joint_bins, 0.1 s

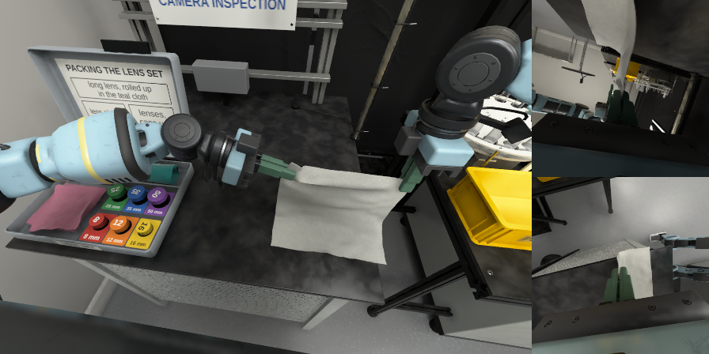R joints 140 41 -108 103 106 -87 149, 492 -212 144, -8 -5 -100, -100 0 8, 2. L joints 104 43 -86 105 138 -31 117, 497 5 137, 1 -95 -31, 100 2 -5, 2. Torso joints 369. Base. Head 8 50. Camera 204 11 466, 64 9 -77, 14 -99 0

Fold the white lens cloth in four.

128 126 122 127 124 135 128 0 125 125 129 121 128 123 121 0 129 128 128 128 128 128
